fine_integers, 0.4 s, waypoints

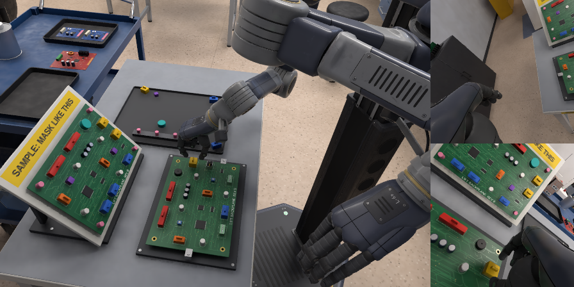R 418 -80 66, 0 0 -100, 87 -49 0, 18, tips 15 23 125, 15 68 125, 6 44 73, -10 41 64, -21 39 58. L 328 382 307, 0 0 -100, -100 0 0, 96, tips 15 12 123, 21 -106 124, 4 -106 125, -13 -107 122, -28 -104 102. Base. Camera 596 540 751, -26 -66 -70, -94 33 4
41784,-8032,6614,27119,15807,62,1775,1463,2298,12467,1518,6777,12541,629,4370,7279,-970,4072,6446,-2148,3934,5846,32823,38224,30747,22206,-22206,-36,9600,1506,1200,12308,2109,-10567,12423,401,-10621,12530,-1253,-10690,12154,-2814,-10438,10221,0,0,0

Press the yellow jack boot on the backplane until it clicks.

39691,-7061,6312,27111,15812,28,1781,1468,2357,12467,1501,6829,12540,626,4371,7389,-972,4076,6618,-2147,3934,5943,32799,38217,30756,22212,-22211,-47,9600,1506,1200,12308,2109,-10567,12423,401,-10621,12530,-1253,-10690,12154,-2814,-10438,10221,0,2,0
